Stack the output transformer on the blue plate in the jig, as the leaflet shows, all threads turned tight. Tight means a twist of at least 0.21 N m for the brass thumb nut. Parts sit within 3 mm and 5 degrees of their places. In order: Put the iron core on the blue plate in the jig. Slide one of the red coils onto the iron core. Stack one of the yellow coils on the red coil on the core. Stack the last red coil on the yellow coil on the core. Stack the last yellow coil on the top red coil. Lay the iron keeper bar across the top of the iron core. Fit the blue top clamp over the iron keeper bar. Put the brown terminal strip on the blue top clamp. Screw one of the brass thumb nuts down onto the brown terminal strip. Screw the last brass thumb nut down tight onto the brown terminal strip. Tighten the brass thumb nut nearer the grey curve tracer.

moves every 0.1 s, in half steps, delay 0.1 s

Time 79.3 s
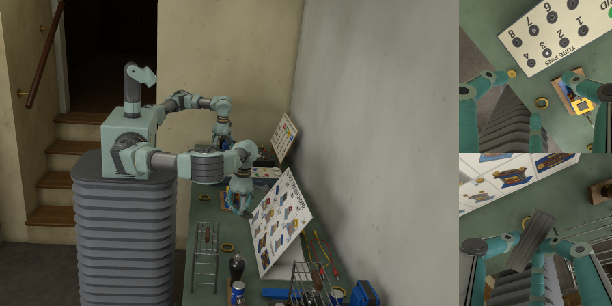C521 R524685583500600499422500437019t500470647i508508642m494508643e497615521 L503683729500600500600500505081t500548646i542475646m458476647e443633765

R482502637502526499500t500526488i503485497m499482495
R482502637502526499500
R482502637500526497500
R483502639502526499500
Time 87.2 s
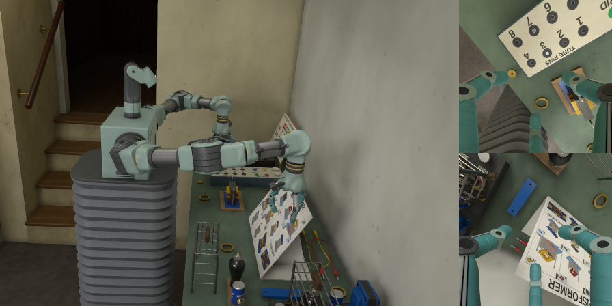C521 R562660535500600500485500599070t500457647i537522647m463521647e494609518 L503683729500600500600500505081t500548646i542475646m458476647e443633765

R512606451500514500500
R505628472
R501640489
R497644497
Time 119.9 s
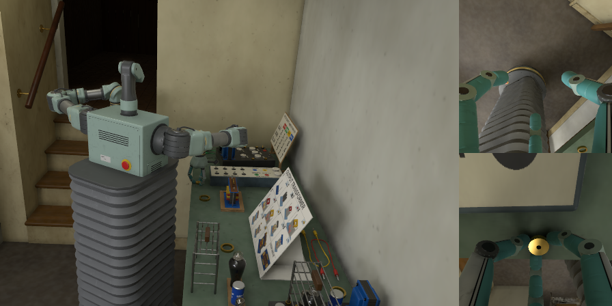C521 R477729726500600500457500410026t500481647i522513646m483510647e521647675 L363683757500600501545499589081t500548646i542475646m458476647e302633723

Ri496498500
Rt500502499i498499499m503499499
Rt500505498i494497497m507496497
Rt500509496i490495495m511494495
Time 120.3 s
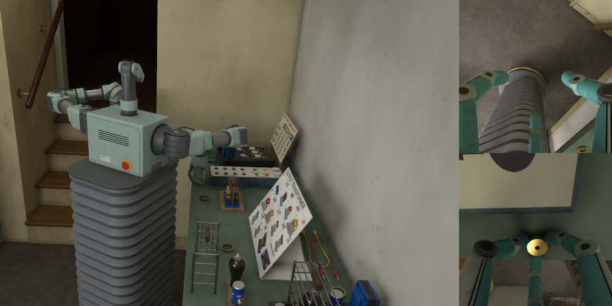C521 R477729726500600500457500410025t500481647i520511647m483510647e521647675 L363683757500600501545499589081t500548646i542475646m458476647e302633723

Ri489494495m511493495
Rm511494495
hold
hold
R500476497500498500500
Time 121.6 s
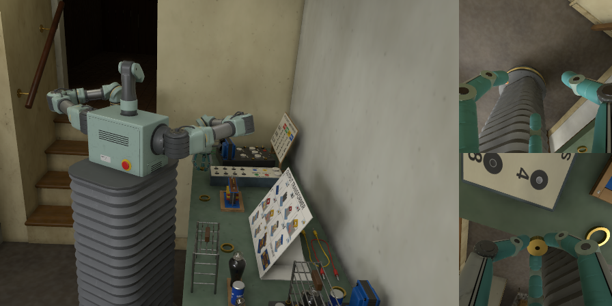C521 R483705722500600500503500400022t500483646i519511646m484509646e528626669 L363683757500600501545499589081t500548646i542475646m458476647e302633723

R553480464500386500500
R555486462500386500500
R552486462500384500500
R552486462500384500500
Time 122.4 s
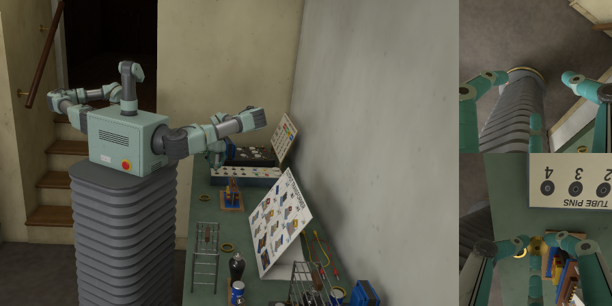C521 R500699710500600500597500477022t500483646i519511646m484509646e538617653 L363683757500600500545499589081t500548646i542475646m458476647e302633723

R553486461500384500500
R553486461499384498500
R552486462500384500500
R552488462500386500500
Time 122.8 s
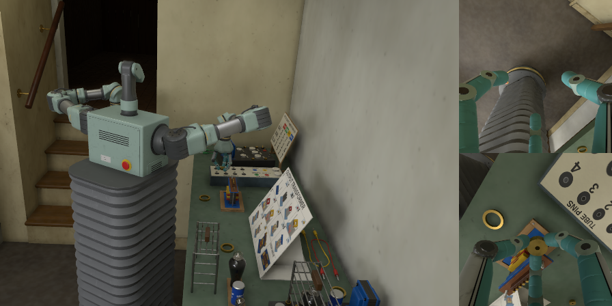C521 R509698704500600500591500541022t500483646i519511646m484509646e542613645 L363683757500600500545499589081t500548646i542475646m458476647e302633723

R552490465500388500500
R546494467500398500500e509486467
R539496472499412498500
R530500477499434498500
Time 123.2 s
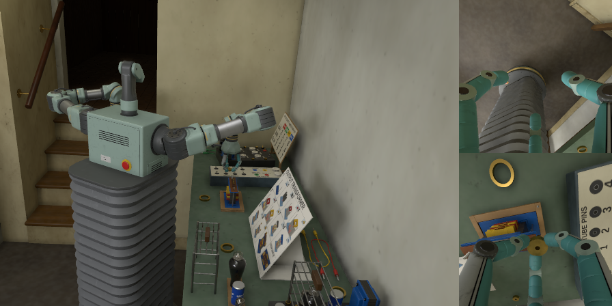C521 R517696699500600500550500587022t500483646i519511646m484509646e544611638 L363683756500600501545499589081t500548646i542475646m458476647e302633723

R520502483500454500500
R511502491500474500500
hold
hold
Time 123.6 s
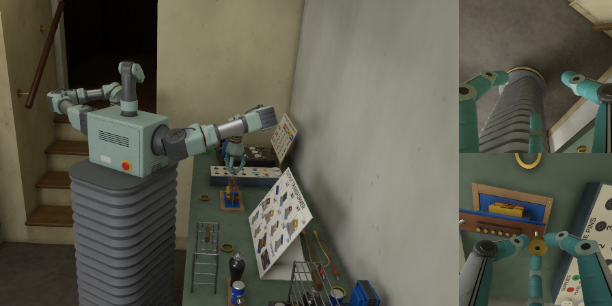C521 R520697697500600500526500597022t500483646i519511646m484509646e545611636 L363683757500600501545499589081t500548646i542475646m458476647e302633723

R500498497
R500498497500500500500
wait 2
R500506497
R500516497
R500522497
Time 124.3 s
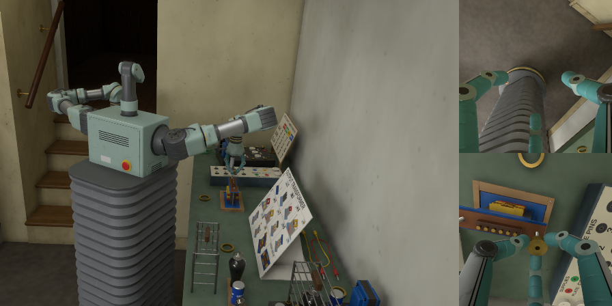C521 R521698697500600499525501597022t500483646i519511646m484509646e545611636 L363683757500600501545499589081t500548646i542475646m458476647e302633723

R500524497
R500524497
R500522497
R500516497
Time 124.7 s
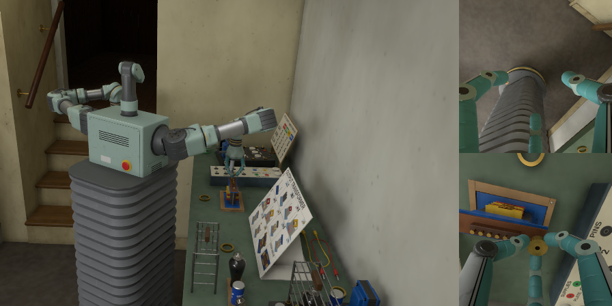C521 R521701696500600499525501597022t500483646i519511646m484509646e545613637 L363683757500600501545499589081t500548646i542475646m458476647e302633723

hold
hold
hold
R500498497503548500500
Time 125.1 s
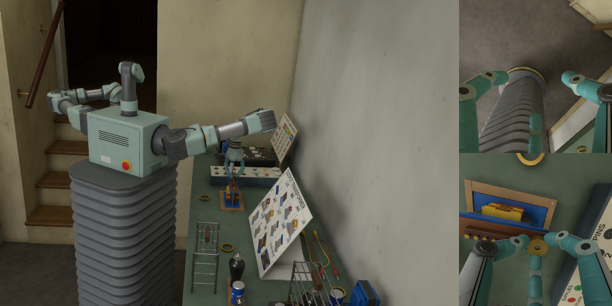C521 R521704696500600499525501597022t500483646i519511646m484509646e545615637 L363683757500600501545499589081t500548646i542475646m458476647e302633723

R499498496502598499500
R497498497500640500500i489496496
R496498498500654500500
R496498498500658500500
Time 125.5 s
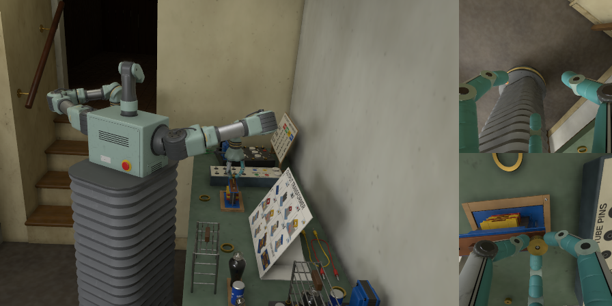C521 R520704696500600500570500571022t500483646i520510646m485510646e546617637 L363683757500600501545499589081t500548646i542475646m458476647e302633723

R497498500502658499500
R497498500500658500500e501514504
R498498501500658500500
R500498503500658500500
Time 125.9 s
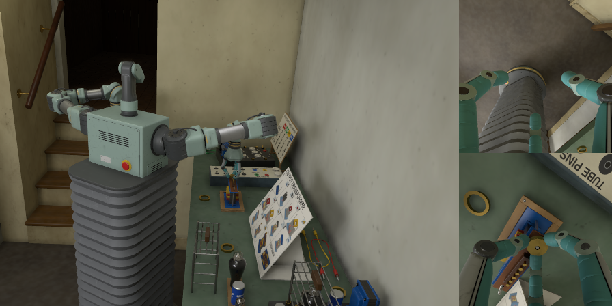C521 R520704697500600500599500489022t500483646i519510646m485510646e546620636 L363683757500600501545499589081t500548646i542475646m458476647e302633723

R500498503502658499500t501508497i489497496m509492495
R501500502502658499500t501508497i489499496m506486495
R501502502502658499500t501508497m504484495
R501500502502658499500
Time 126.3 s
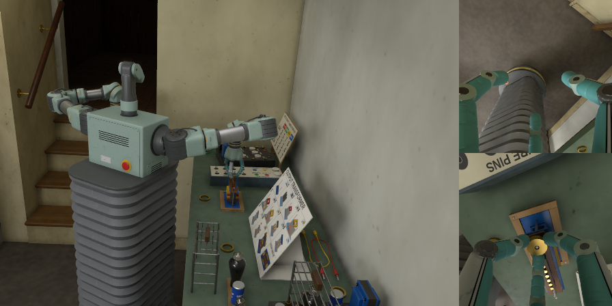C521 R520704697500600499554499416022t500482646i518511646m485511646e547623636 L363683756500600501545499589081t500548646i542475646m458476647e302633723

R501500502500658500500t501508496i492497496m509489494
R503500500502658499500
R503498500500658500500e503520497
R504498499502658499500
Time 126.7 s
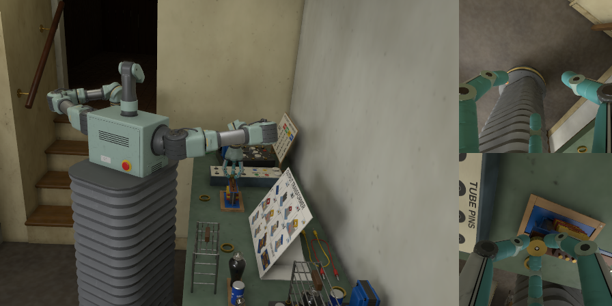C521 R520704698500600499479499402022t500483646i517512646m483510646e548627635 L363683756500600501545499589081t500548646i542475646m458476647e302633723

R503498497500658500500
R503498497502658499500
R503500497500658500500
R503502495500658500500t501507497i489503497m510488493
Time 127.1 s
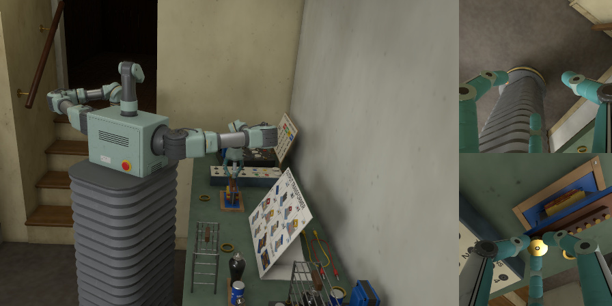C521 R521703698500600500406500466022t500484645i520507645m483509646e548631634 L363683757500600501545499589081t500548646i542475646m458476647e302633723

R502502493500658500500t501506498i488502497m511493494
R501500494502658499500t501506498i487500496m511495495e502524496
R499500496502650499500t501504498i491498497m509497496
R497498497500608500500t500501499i497499499m503499499
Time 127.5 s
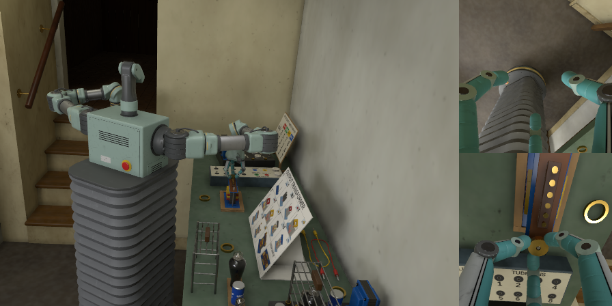C521 R521704697500600500409500542022t500484645i519511646m483506646e549635633 L363683756500600501545499589081t500548646i542475646m458476647e302633723

R494496499500560500500t500499500i501500500m499500500
R494490499t500498500i502501500m498500500
R494484499500496500500t500498500i502502500m498501500
R496484498500450500500
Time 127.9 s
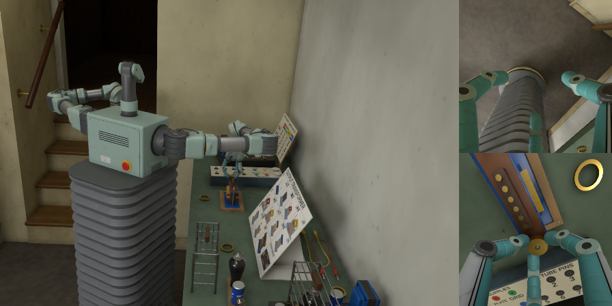C521 R521703697500600500439500579026t500481646i521510646m481507646e549636633 L363683757500600500545500589081t500548646i542475646m458476647e302633723

R497488497500400500500i499500500
R499494496500362500500t500501499i498499500
R500496497501348502500
R500498497501344502500
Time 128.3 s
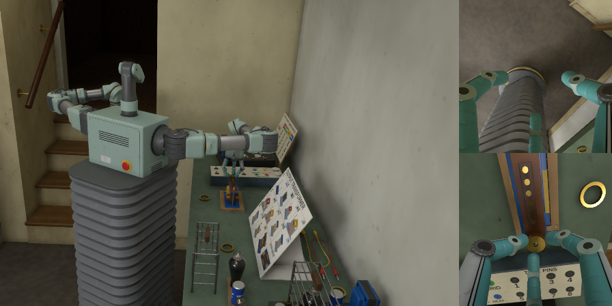C521 R520702697500600500412500547027t500481646i521511646m480508646e549634633 L363683756500600501545499589081t500548646i542475646m458476647e302633723

R502498499500344500500t500497500m499501500
R500500497500342500500t500496501i500501500m499503500e496474508
R500498497500342500500
R500498497500342500500t500498501
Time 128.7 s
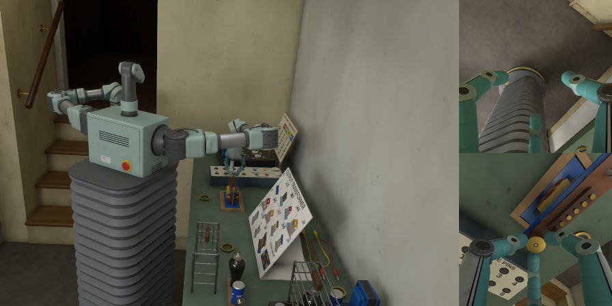C521 R520702697500600500413500451029t500478646i520511646m480509646e548628634 L363683757500600501545499589081t500548646i542475646m458476647e302633723

R500498497500344500500m500502501
R500498497500344500500
R499498498500344500500t500499500e495474507
R499496498501342502500
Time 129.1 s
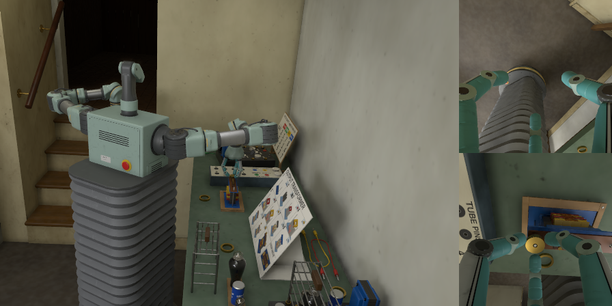C521 R520702697500600499484499401031t500477646i520511646m479512647e548625635 L363683756500600500545499589081t500548646i542475646m458476647e302633723

R500496497501342502500i500501501
R500496497500342500500
R500498497500342500500
R500498497500342500500
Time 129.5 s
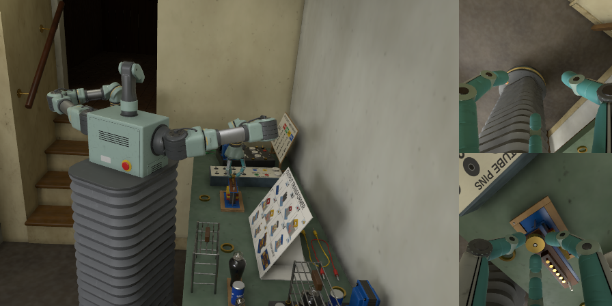C521 R520702697500600500558500419032t500476646i521512647m479512647e547622635 L363683757500600501545499589081t500548646i542475646m458476647e302633723

R500498497500342500500
R500498497500344500500
R500498497500344500500e494480508
R500498497500344500500
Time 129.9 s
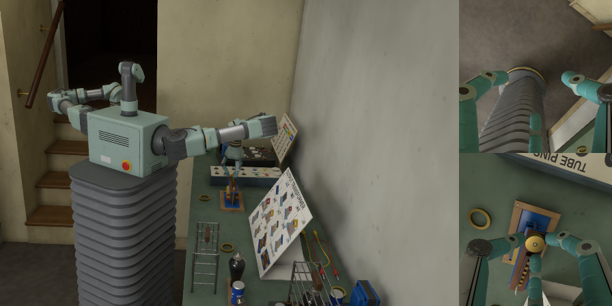C521 R520702697500600500600500506032t500476646i521512647m480512647e546618636 L363683757500600501545499589081t500548646i542475646m458476647e302633723

R500498497500342500500
R500498497500342500500
R499498498500350500500t500503501i496497500m504498500
R500502497500392500500t500504501i495497500m505497500
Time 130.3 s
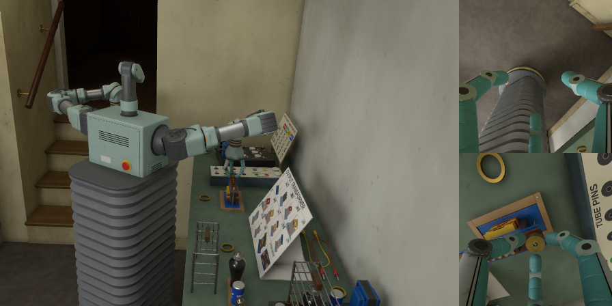C521 R520702697500600500558500582032t500476646i520512647m480512647e545615637 L363683757500600501545499589081t500548646i542475646m458476647e302633723

R500506497500448500500t500505500i495497500
R500506497500530500500t500506500i495497500m505497500
R500504497498594501500t500503499i497498499m503499499e501510504
R500502497500638500500t500506497i492495496m507496496
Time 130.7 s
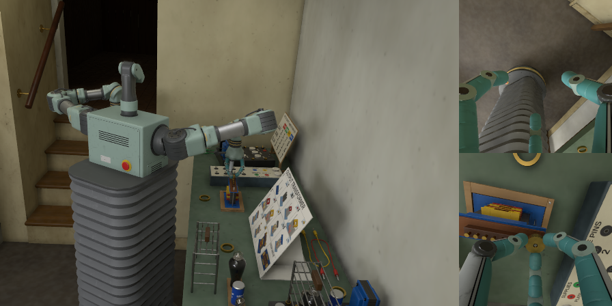C521 R520702697500600500530500595024t500480647i517510648m483510647e545615637 L363683757500600501545499589081t500548646i542475646m458476647e302633723

R500504497500654500500t500509495i488493493m511493493
R500502497500658500500i487493493m512492494
R500502497500660500500t500509496
R500500497500660500500m511493495
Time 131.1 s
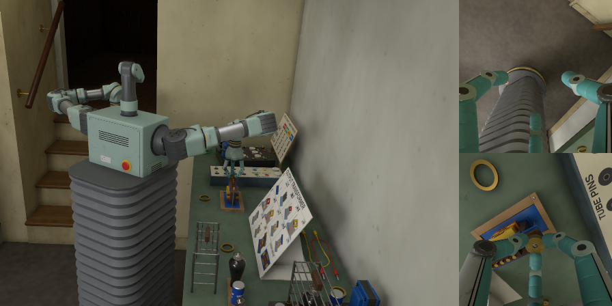C521 R520703697500600500594500535022t500481646i516509647m484510646e546618636 L363683757500600501545499589081t500548646i542475646m458476647e302633723

R500502497500662500500
R500500497500660500500e503518500
R500500497500660500500
R500500497502660499500
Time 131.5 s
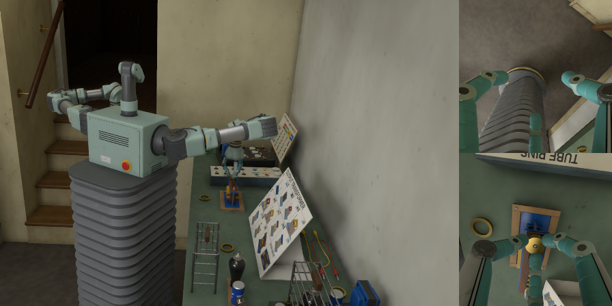C521 R520703697500600500586500449022t500481646i516510647m484510647e547621636 L363683756500600501545499589081t500548646i542475646m458476647e302633723

R500500497502662499500
R500502497502660499500
R500500497500660500500
R502500499500660500500
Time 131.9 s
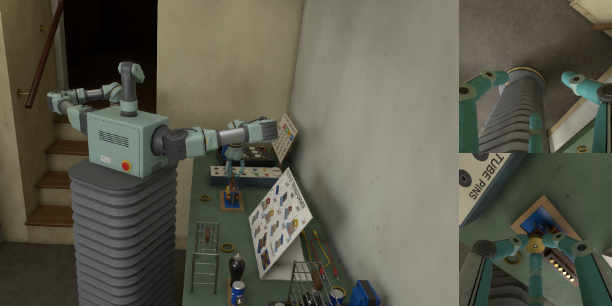C521 R520703697500600500513500401022t500481646i516510647m484510647e548625635 L363683756500600501545499589081t500548646i542475646m458476647e302633723

R502500499500662500500
R502500499500662500500e501522502
R500500497500660500500
R502500499500660500500
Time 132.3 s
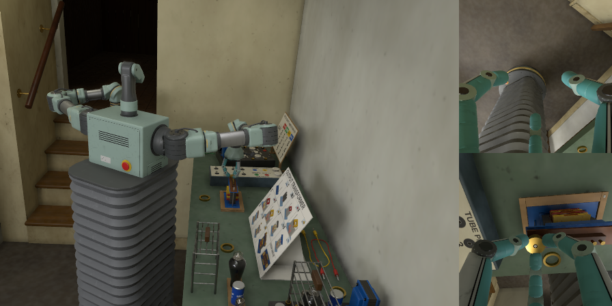C521 R520703697500600500439500421022t500481646i516510647m484510647e548628634 L363683757500600501545499589081t500548646i542475646m458476647e302633723

R502500499500660500500
R503500497500660500500
R502500496500660500500
R502500496500660500500t500508497i487494494
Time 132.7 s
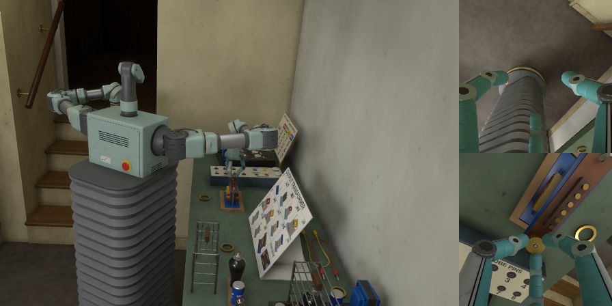C521 R520703697500600500400500509022t500481646i517510647m484510647e549633633 L363683757500600501545499589081t500548646i542475646m458476647e302633723

R500500497500652500500
R500500497500608500500
R500500497500560500500
hold
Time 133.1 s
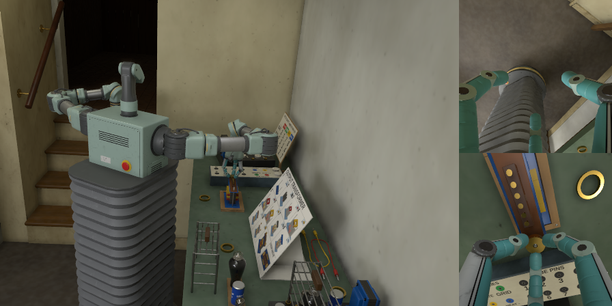C521 R520703697500600500432500573022t500481646i516510647m484510647e549637633 L363683757500600501545499589081t500548646i542475646m458476647e302633723

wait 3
Rt500504498i493497497m506496497
R502498496t500500501i499500500m501500500
R502494496t500498500i501501500m499501500
R500492497500492500500t500497500i502501500m498501500
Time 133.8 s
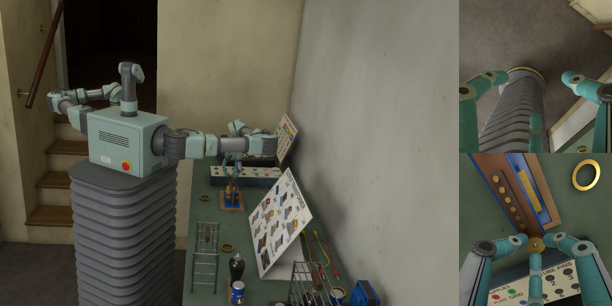C521 R520703697500600500439500579025t500480647i518511647m483511647e549637633 L363683757500600501545499589081t500548646i542475646m458476647e302633723

R500494497500450500500t500496499i503501499m497501499e501482507
R500494497500402500500t500498500
R500496497500364500500t500499500i502501500m498501500
R499496498500348500500
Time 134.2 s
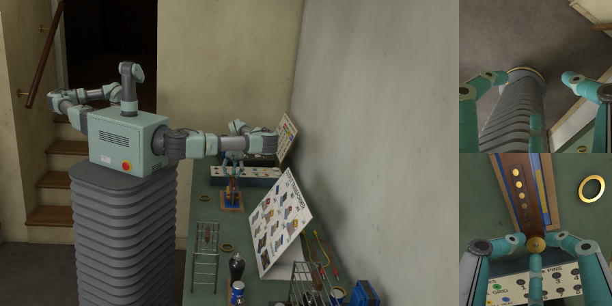C521 R520702697500600500412500547031t500476647i520512647m480512646e549634633 L363683757500600501545499589081t500548646i542475646m458476647e302633723

R499498498500344500500
R500498500500342500500
R502498499500342500500
R500496497501342502500e495472509
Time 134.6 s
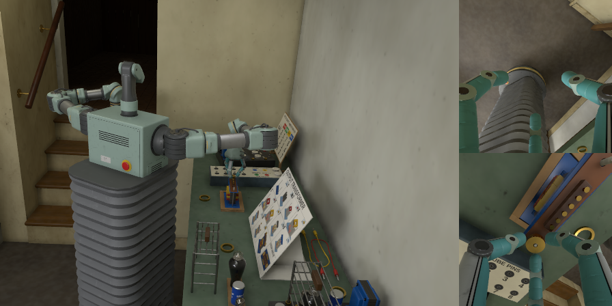C521 R520702697500600499404500472031t500476647i521512647m480512647e549631634 L363683757500600501545499589081t500548646i542475646m458476647e302633723

R500496497501342502500
R500498497501342502500
R500498497502344499500
R500498497500344500500
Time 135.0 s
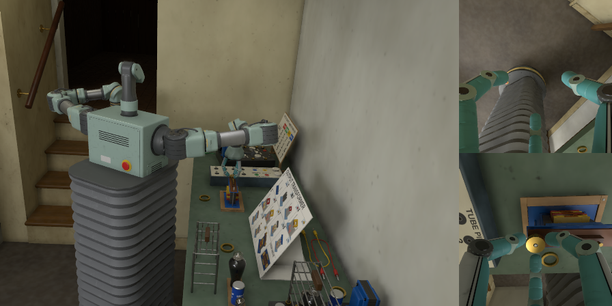C521 R520702697500600500463500407031t500476647i520512647m480512647e548626634 L363683757500600501545499589081t500548646i542475646m458476647e302633723

R500498497500344500500
R500498497500342500500
R500498497500342500500
R500498497500342500500e494474508
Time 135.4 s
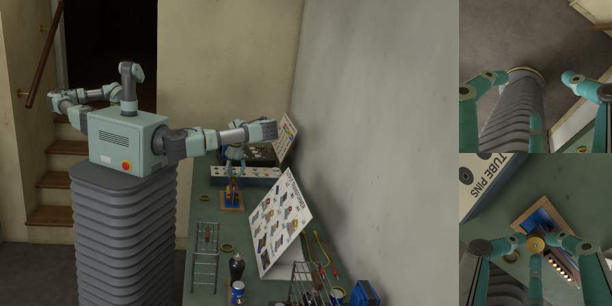C521 R520702697500600500549500413031t500476647i520512647m480512647e548623635 L363683757500600501545499589081t500548646i542475646m458476647e302633723

R500496497500342500500
R499496498501342502500
R500498497500342500500m499501500
R500498497500344500500
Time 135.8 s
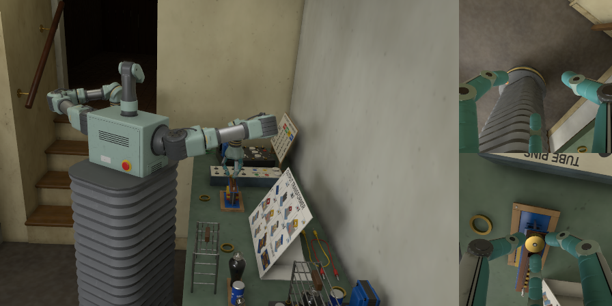C521 R520702697500600500600500495031t500476647i520512647m480512647e546619636 L363683757500600501545499589081t500548646i542475646m458476647e302633723

R500498497500344500500
R500498497500344500500
R500498497500342500500
R500498497500350500500t500504500i496497500m503498500
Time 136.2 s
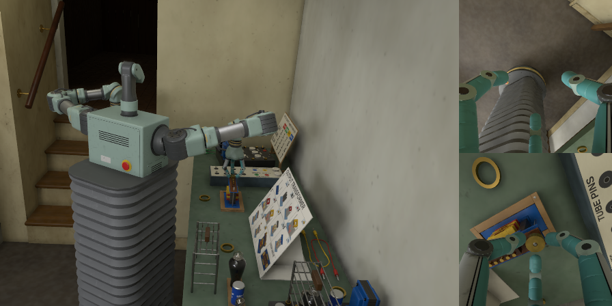C521 R521702697500600500567500574032t500476647i520512647m479512646e546616636 L363683757500600501545499589081t500548646i542475646m458476647e302633723

R500502497500392500500t500505500i495497500m504498500
R499506498500448500500t500505500i495497500m504498500
R500506497500528500500t500505500i499499500m504498500
R500506497500594500500t500500499m504497500e501510504
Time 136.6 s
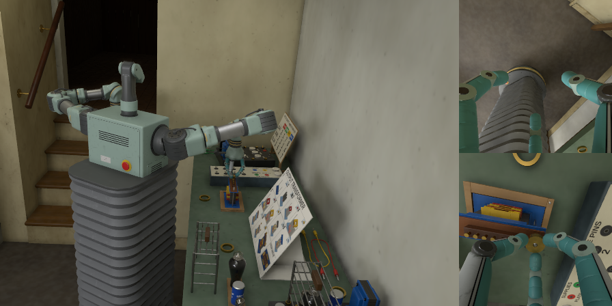C521 R520703697500600500530500595024t500480647i517510647m483510647e545615637 L363683756500600501545499589081t500548646i542475646m458476647e302633723

R500502497500638500500t500503499i496497498m502498499
R502502499500654500500t500506497i490495495m506495496
R500500497500658500500t500510496i486493493m509493494
R500500497500658500500t500510496m510493495
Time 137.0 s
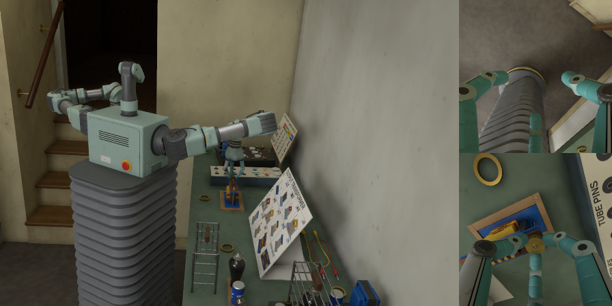C521 R520703697500600500590500544023t500480647i517509647m484510646e546618637 L363683757500600501545499589081t500548646i542475646m458476647e302633723

R500498497500658500500m510494495
R500498497500658500500
R500498497502658499500e505518496
R500498497502658499500
